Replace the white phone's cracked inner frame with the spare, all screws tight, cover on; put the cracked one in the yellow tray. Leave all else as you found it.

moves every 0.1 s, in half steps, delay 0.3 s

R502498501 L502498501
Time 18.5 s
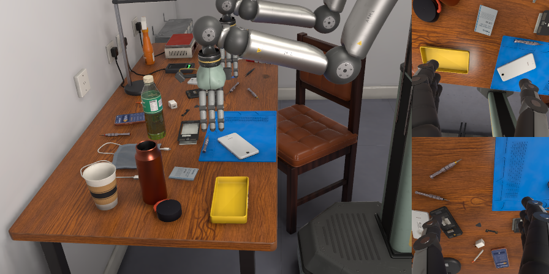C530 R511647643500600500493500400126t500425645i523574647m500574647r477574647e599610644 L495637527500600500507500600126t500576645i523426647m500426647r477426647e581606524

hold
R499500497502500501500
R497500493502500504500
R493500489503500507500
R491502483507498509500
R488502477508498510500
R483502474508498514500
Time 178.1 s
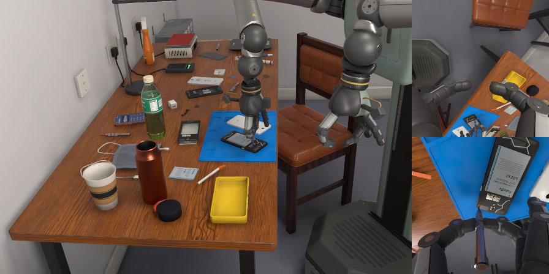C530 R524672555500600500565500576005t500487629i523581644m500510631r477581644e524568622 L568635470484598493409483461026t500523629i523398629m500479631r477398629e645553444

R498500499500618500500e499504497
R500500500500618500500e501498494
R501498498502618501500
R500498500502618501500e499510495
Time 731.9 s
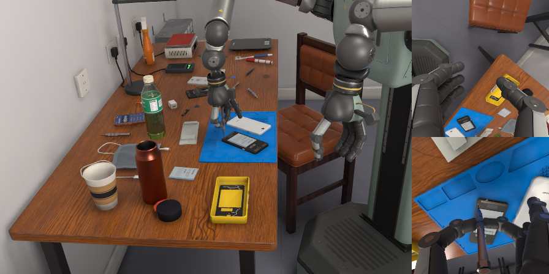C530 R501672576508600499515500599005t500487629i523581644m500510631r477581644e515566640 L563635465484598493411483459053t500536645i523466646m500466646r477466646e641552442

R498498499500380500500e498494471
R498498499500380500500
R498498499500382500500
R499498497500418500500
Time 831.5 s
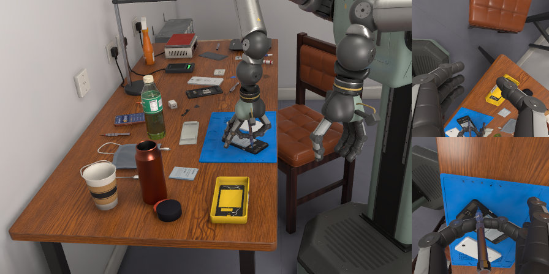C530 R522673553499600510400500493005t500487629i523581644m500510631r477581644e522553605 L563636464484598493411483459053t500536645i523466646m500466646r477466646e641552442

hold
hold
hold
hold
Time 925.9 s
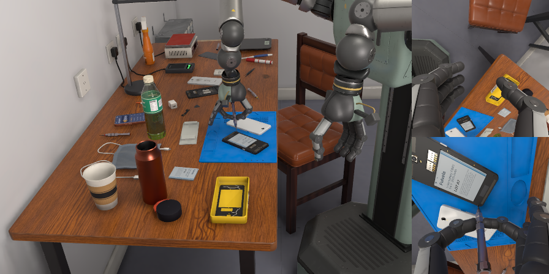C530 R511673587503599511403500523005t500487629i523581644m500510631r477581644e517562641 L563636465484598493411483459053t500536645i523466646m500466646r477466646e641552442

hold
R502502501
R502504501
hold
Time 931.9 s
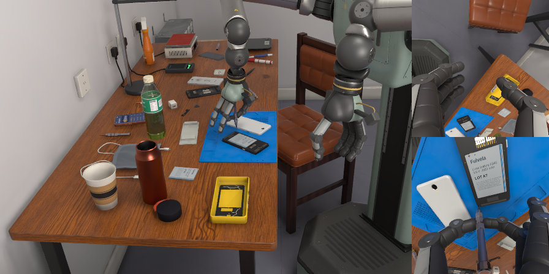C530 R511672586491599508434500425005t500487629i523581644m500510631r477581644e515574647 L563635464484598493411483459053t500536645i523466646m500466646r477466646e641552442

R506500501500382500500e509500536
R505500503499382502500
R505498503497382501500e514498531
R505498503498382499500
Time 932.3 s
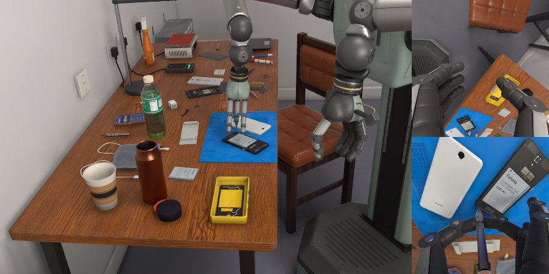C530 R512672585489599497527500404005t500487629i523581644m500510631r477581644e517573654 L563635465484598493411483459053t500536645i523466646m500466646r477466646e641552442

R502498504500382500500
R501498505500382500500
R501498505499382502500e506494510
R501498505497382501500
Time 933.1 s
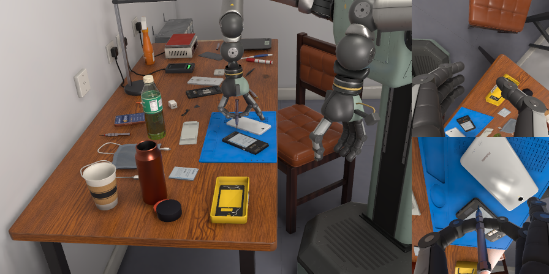C530 R513672586504599489593500536005t500487629i523581644m500510631r477581644e520572662 L563635465484598493411483459053t500536645i523466646m500466646r477466646e641552442

R499498502497382501500
R499498502498380499500
R497498501500380500500
R497498501499380502500e494472448
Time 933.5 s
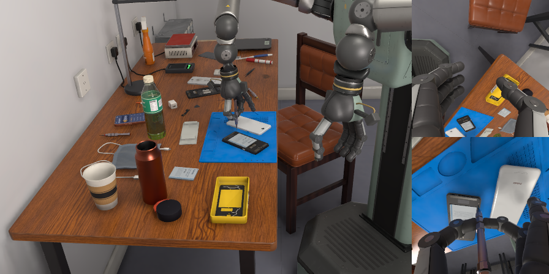C530 R513672587511599496531500595005t500487629i523581644m500510631r477581644e518570656 L563635465484598493411483459053t500536645i523466646m500466646r477466646e641552442

R498498499499382502500
R498498499500382500500
R498500499500380500500
R499498497498390499500e502476469
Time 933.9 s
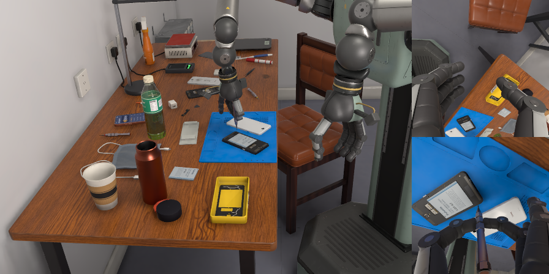C530 R512672587509599507436500577005t500487629i523581644m500510631r477581644e517565647 L563636465484598493411483459053t500536645i523466646m500466646r477466646e641552442

R501498498500432500500
R502498501500474500500
hold
hold
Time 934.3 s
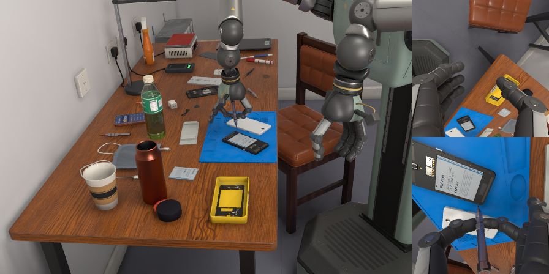C530 R511672587503599511403500524005t500487629i523581644m500510631r477581644e517560640 L563636465484598493411483459053t500536645i523466646m500466646r477466646e641552442

R502508501
R503516502
hold
R502502501499508502500
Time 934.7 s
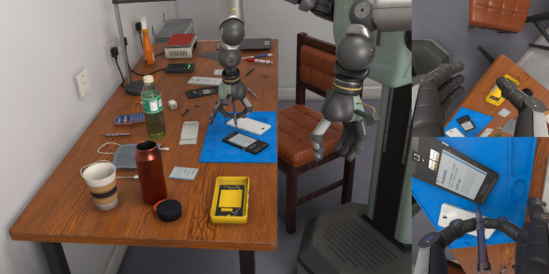C530 R511673587503599511403500522005t500487629i523581644m500510631r477581644e517561640 L563635465484598493411483459053t500536645i523466646m500466646r477466646e641552442

R501504503500550500500e493532517
R501502505500594500500
R502502508500614500500
R503504507500620500500
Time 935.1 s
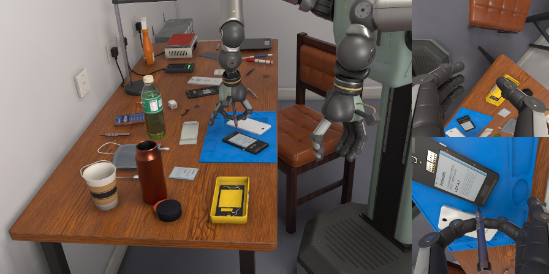C530 R511674587505599510411500546005t500487629i523581644m500510631r477581644e516564642 L563636464484598493411483458053t500536645i523466646m500466646r477466646e641552442

R506504506500620500500
R506502506500620500500
R507502504501622498500e508524542
R505502503501622498500e509520536
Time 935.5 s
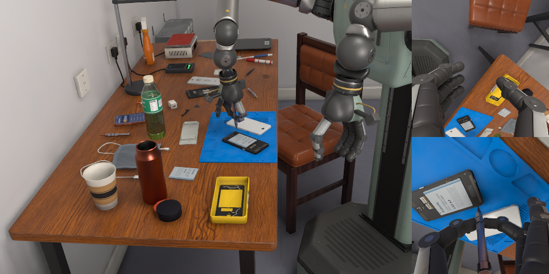C530 R512674587511599502479501598005t500487629i523581644m500510631r477581644e516571651 L563636465484598493411483459053t500536645i523466646m500466646r477466646e641552442

R506504501503620499500
R509502501502622501500
R507502500500622500500e509518528
R505504499500618500500
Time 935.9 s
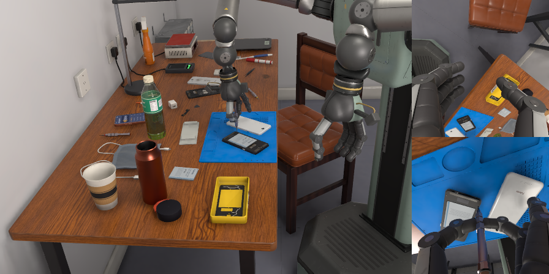C530 R513674587510599493553500585005t500487629i523581644m500510631r477581644e519575659 L563635465484598493411483459053t500536645i523466646m500466646r477466646e641552442

R505504499501620498500
R505502499501620498500e499504502
R504502498501618498500e495494488
R502504497500614500500
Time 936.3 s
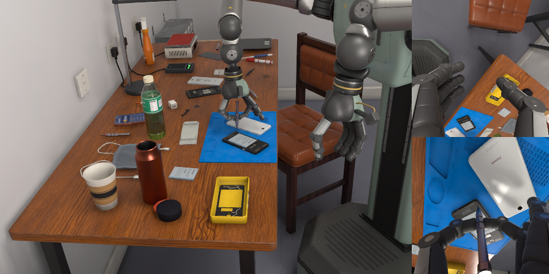C530 R513674587501599488599501511005t500487629i523581644m500510631r477581644e520579664 L563635465484598493411483459053t500536645i523466646m500466646r477466646e641552442

R501504498500618500500e489500475
R501502498501620498500
R498502499501620498500
R498504499500620500500e486490457
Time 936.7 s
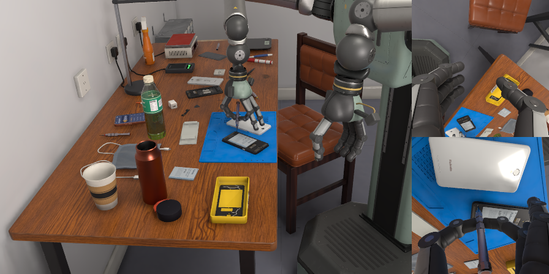C530 R513674586491599491572500431005t500487629i523581644m500510631r477581644e519578661 L563635465484598493411483459053t500536645i523466646m500466646r477466646e641552442

R500504500500622500500e488470449
R499502502501620498500e491472448
R496502502501620498500e493476456
R496502502500616500500e495482465
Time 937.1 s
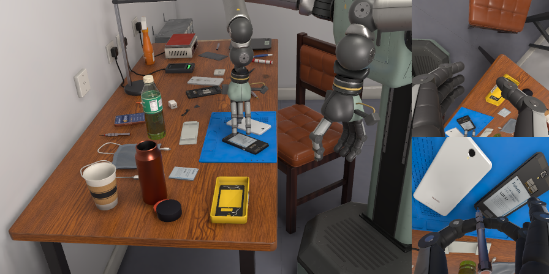C530 R512674585488599502481499402005t500487629i523581644m500510631r477581644e516575652 L563635465484598493411483459053t500536645i523466646m500466646r477466646e641552442

R498502503502590501500
R500502504500560500500
R501502503500542500500
R501502503500538500500
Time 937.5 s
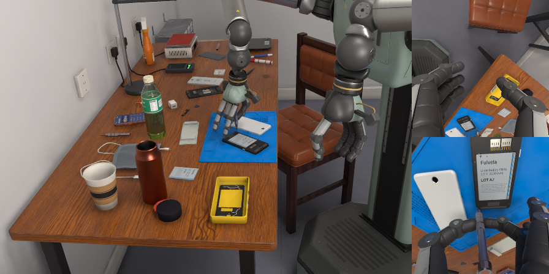C530 R512674586492599509423500436005t500487629i523581644m500510631r477581644e515571645 L563636465484598493411483459053t500536645i523466646m500466646r477466646e641552442

R501502503500538500500
R502504501500538500500e493542508
R502502504500528500500e493562512
R501502505500514500500
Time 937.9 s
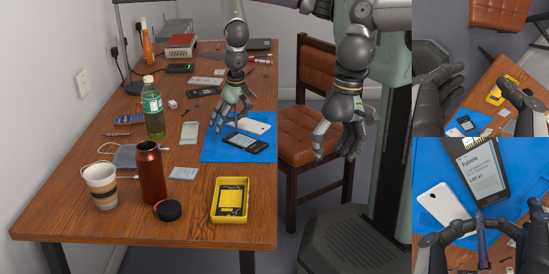C530 R511674586496599511406500465005t500487629i523581644m500510631r477581644e514572645 L563636465484598493411483459053t500536645i523466646m500466646r477466646e641552442

hold
hold
R501494503
R499486502500494500500
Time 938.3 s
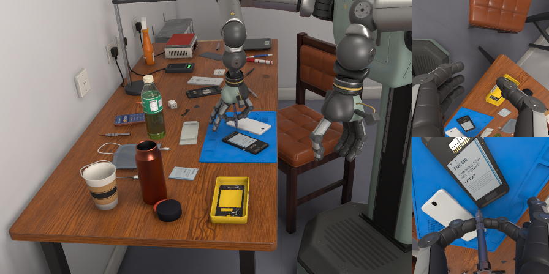C530 R511674586497599511403500474005t500487629i523581644m500510631r477581644e514580647 L563635465484598493411483459053t500536645i523466646m500466646r477466646e641552442

R500488500500454500500e504460493
R504494498500412500500e510426487
R505496499500394500500e511440497
R504498500500390500500
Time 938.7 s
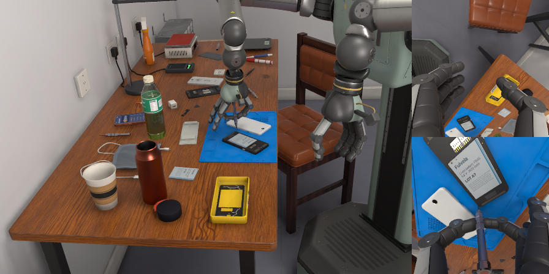C530 R511672586494599510412500452005t500487629i523581644m500510631r477581644e514576646 L562635465484598493411483459053t500536645i523466646m500466646r477466646e641552442

R504500500498388499500
R504500500498388499500
R503498502500390500500
R505498503500388500500
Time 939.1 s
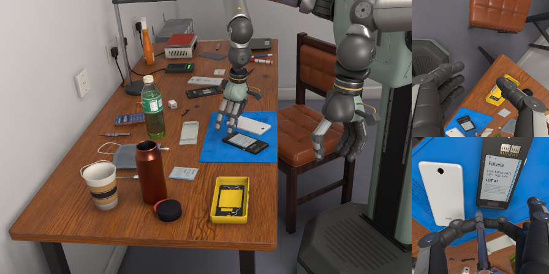C530 R512672585489599504466500406005t500487629i523581644m500510631r477581644e516569648 L563636464484598493411483459053t500536645i523466646m500466646r477466646e641552442

R505498503498390499500e511502532
R505498503497388501500
R503498502499388502500
R504500505500388500500e506516525
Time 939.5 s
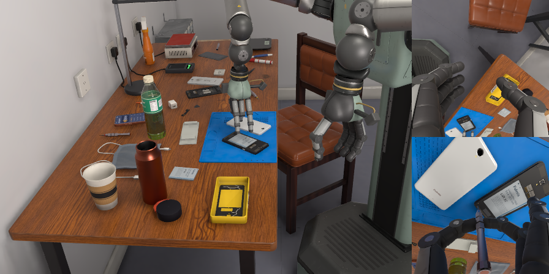C530 R513672585490599495546500411005t500487629i523581644m500510631r477581644e518570656 L563635465484598493411483459053t500536645i523466646m500466646r477466646e641552442

R502500504500390500500
R501500505500388500500
R500498504499388502500
R500498504497388501500
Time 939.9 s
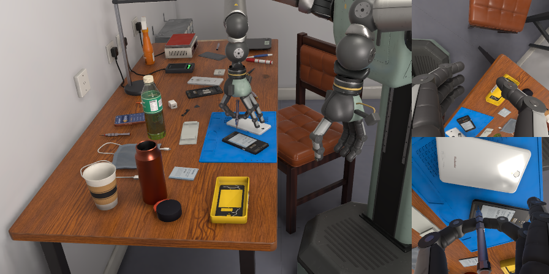C530 R513672586498599488599500485005t500487629i523581644m500510631r477581644e520572662 L563636465484598493411483459053t500536645i523466646m500466646r477466646e641552442

R500498504500390500500e495484481
R500498504500390500500e491490472
R499498502500388500500
R499498502500390500500
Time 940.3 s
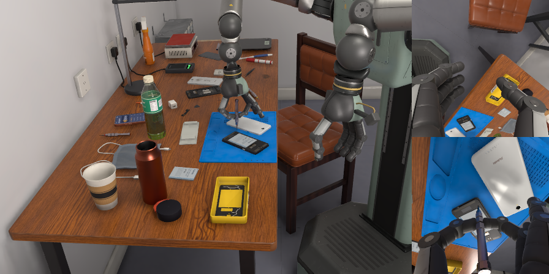C530 R513672587506599490583500555005t500487629i523581644m500510631r477581644e520571661 L563635465484598493411483459053t500536645i523466646m500466646r477466646e641552442

R497498501499388502500
R497498501497388501500
R499498502500390500500
R497498501500390500500
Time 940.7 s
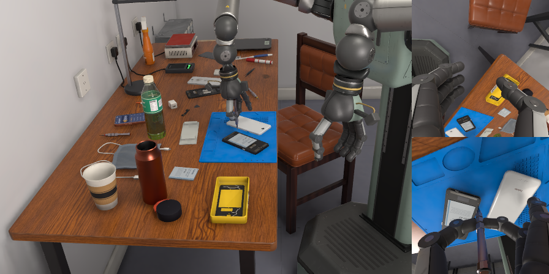C530 R512672587511599499504500600005t500487629i523581644m500510631r477581644e518568654 L563636465484598493411483459053t500536645i523466646m500466646r477466646e641552442

R498498499500388500500
R498500499500388500500
R499498497500388500500
R501498498498398499500
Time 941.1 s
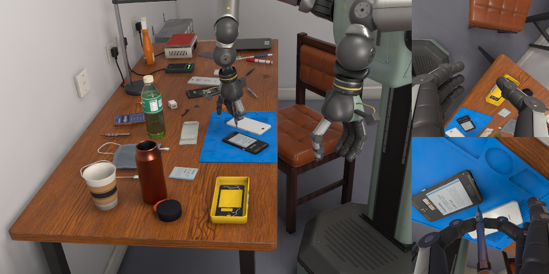C530 R512672587509599507437500578005t500487629i523581644m500510631r477581644e517564646 L563636465484598493411483459053t500536645i523466646m500466646r477466646e641552442

R502498501498436499500
R502498501500478500500
hold
hold
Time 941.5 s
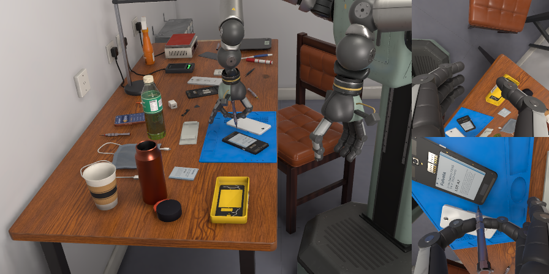C530 R511672587503599511402500519005t500487629i523581644m500510631r477581644e517561641 L563636465484598493411483459053t500536645i523466646m500466646r477466646e641552442

R502508501496500502500
R502516501495500501500
R501512503496500500500
R501502503497508501500
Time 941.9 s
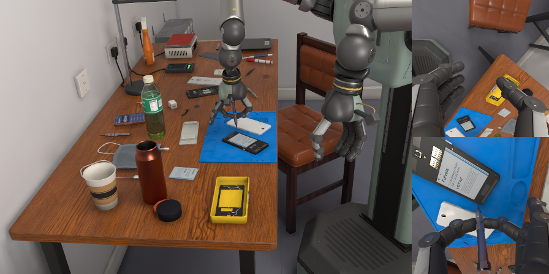C530 R511673586502599511402500517005t500487629i523581644m500510631r477581644e517562641 L563636464484598493411483459053t500536645i523466646m500466646r477466646e641552442

R502502504500550500500
R502502504500594500500
R502502504500616500500e498522527
R503502507500620500500
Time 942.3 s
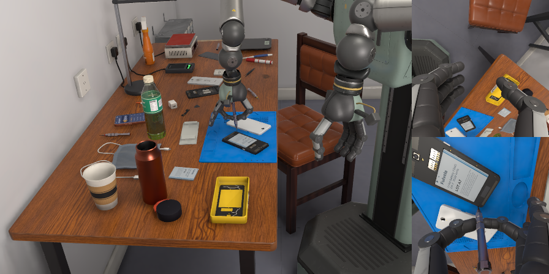C530 R511674587503600509405500532005t500487629i523581644m500510631r477581644e517564643 L563636465484598493411483458053t500536645i523466646m500466646r477466646e641552442

R506502506500622500500
R507502504500620500500e503526534
R505502503500620500500e505520531
R506502501500622500500
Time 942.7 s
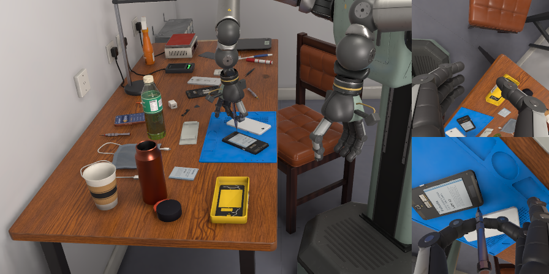C530 R512674587508600503464500593005t500487629i523581644m500510631r477581644e517569650 L563636465484598493411483459053t500536645i523466646m500466646r477466646e641552442

R506502501501620498500
R506502501501618498500e505520526
R505502499500620500500
R507502497500622500500
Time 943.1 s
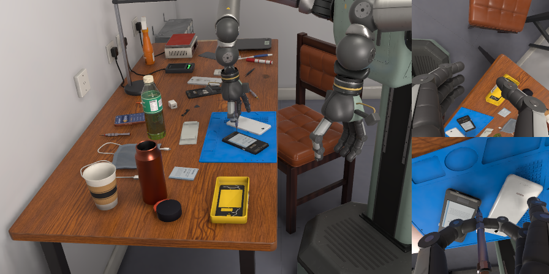C530 R513674587508600495550501587005t500487629i523581644m500510631r477581644e518573658 L563635465484598493411483459053t500536645i523466646m500466646r477466646e641552442

R505502499501620498500e501512503
R504502498501620498500
R502502497500618500500
R502502497500622500500e493504484
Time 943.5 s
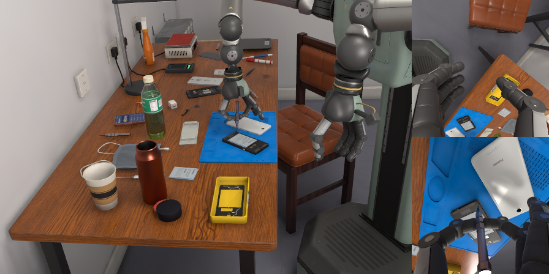C530 R513674587501600490599500516005t500487629i523581644m500510631r477581644e519576662 L563635465484598493411483459053t500536645i523466646m500466646r477466646e641552442

R502502497501622498500
R499502497501620498500
R499502497500620500500e489504472
R498502499500620500500e490486462
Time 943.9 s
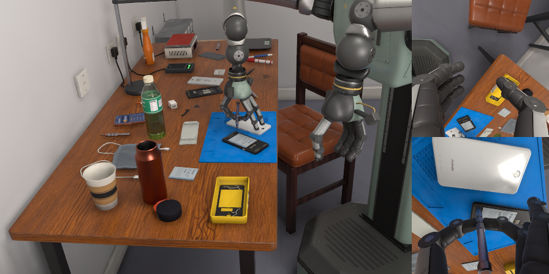C530 R513674586493600493567500425005t500487629i523581644m500510631r477581644e518577659 L563635465484598493411483459053t500536645i523466646m500466646r477466646e641552442

R498502499501620498500e491478457
R497502501501620498500e491486460
R496502502500620500500e494482466
R498502503500620500500
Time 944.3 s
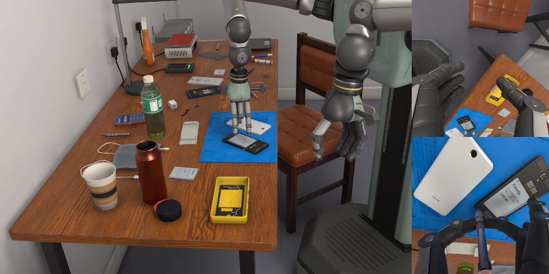C530 R512674585491600501484500401005t500487629i523581644m500510631r477581644e516575653 L563635465484598493411483459053t500536645i523466646m500466646r477466646e641552442

R498502503500620500500e494506478
R498502503500612500500e496502484
R501502503500570500500
R501502503500526500500
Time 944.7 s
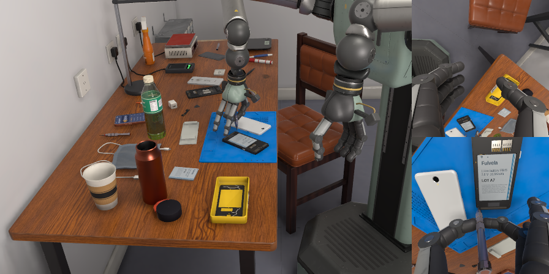C530 R511674586495600507419500441005t500487629i523581644m500510631r477581644e515573647 L563635465484598493411483459053t500536645i523466646m500466646r477466646e641552442

hold
hold
R502494501
R502486501500492500500
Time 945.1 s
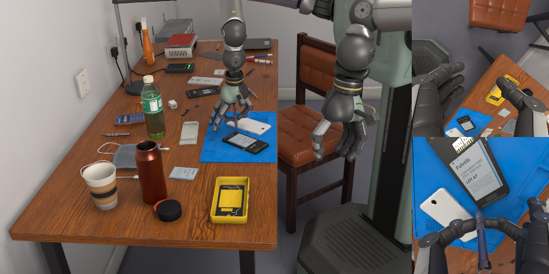C530 R511674586497600508405500469005t500487629i523581644m500510631r477581644e515573647 L563636465484598493411483459053t500536645i523466646m500466646r477466646e641552442

R500488500500454500500e504482498
R503494499500412500500
R505496499500394500500
R505498499500392500500
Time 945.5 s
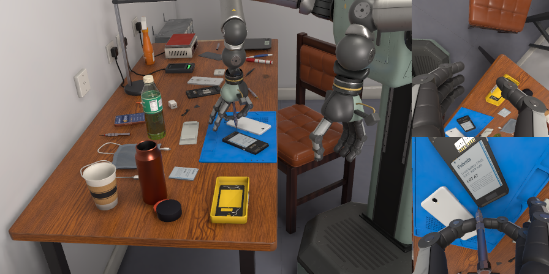C530 R511672586496600508410500456005t500487629i523581644m500510631r477581644e515571647 L563636465484598493411483458053t500536645i523466646m500466646r477466646e641552442

R503500499498390499500e506492513
R504500500498390499500
R506498501499390502500
R505498503499388502500e509496524
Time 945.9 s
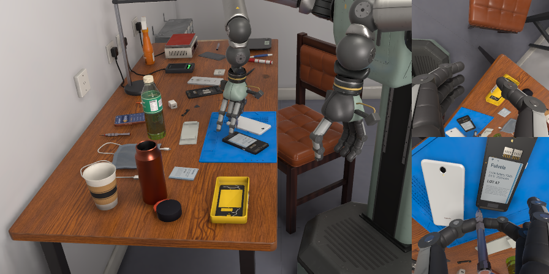C530 R512672585491600502481500402005t500487629i523581644m500510631r477581644e516569649 L563635465484598493411483459053t500536645i523466646m500466646r477466646e641552442

R503498502498388499500
R503498502500390500500
R504498505500390500500
R504498505500390500500e504514521
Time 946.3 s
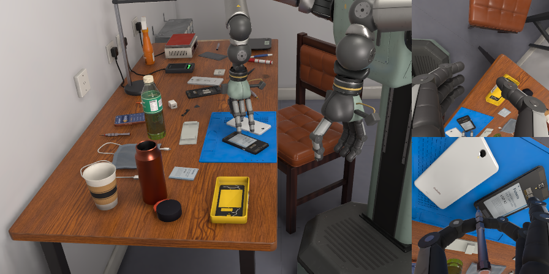C530 R513672585492600495551500414005t500487629i523581644m500510631r477581644e518569655 L563636465484598493411483459053t500536645i523466646m500466646r477466646e641552442

R502498504497390501500
R502500504498388499500
R501500505500388500500e500490493
R500498504499390502500e498496492
